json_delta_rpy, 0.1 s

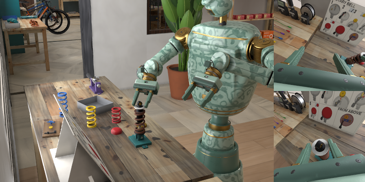R 584 -59 194, 72 31 -62, 40 -92 1, 51. L 543 211 275, 76 -8 -65, -11 -99 -1, 88. Base. Camera 1531 946 745, -64 -69 -33, -73 68 -1

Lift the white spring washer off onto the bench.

{"right": {"position": {"x": -1.5, "y": -1.9, "z": 12.7}, "grip": 0.44}, "left": {"position": {"x": 3.5, "y": -22.1, "z": 1.4}, "rotation": {"roll": 0.0, "pitch": -0.3, "yaw": -2.0}}}
